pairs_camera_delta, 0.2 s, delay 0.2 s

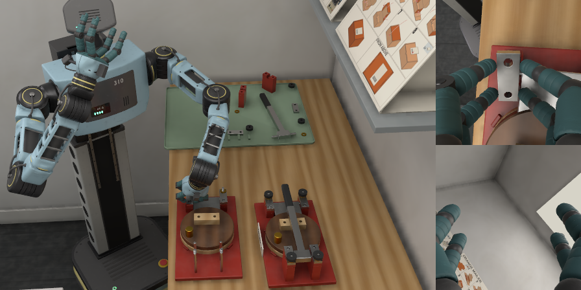R -291 -302 1343, 36 -93 -4, -42 -12 -90, 99, tips 19 -58 131, 19 58 131, -19 58 131, -19 -58 131. L -91 164 1718, -22 39 89, 97 6 21, 23, tips 18 19 131, 19 -20 131, -19 -19 131, -19 19 131. Base. Camera 1282, 0 -78 -63

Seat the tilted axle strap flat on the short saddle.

R: position x=+0 y=+0 z=+0 rotation rx=+0.0 ry=+0.0 rz=+0.0 grip=+1 thumb thumb_x=+0 thumb_y=+0 thumb_z=+0 index index_x=+0 index_y=+0 index_z=+0 middle middle_x=+0 middle_y=-1 middle_z=+0 | L: position x=+0 y=+0 z=+0 grip=-23 thumb thumb_x=+0 thumb_y=-13 thumb_z=-5 index index_x=+0 index_y=+20 index_z=-7 middle middle_x=+0 middle_y=+21 middle_z=-8 ring ring_x=+0 ring_y=-20 ring_z=-8 | base forward=+0 left=+0 turn_left=+0.0
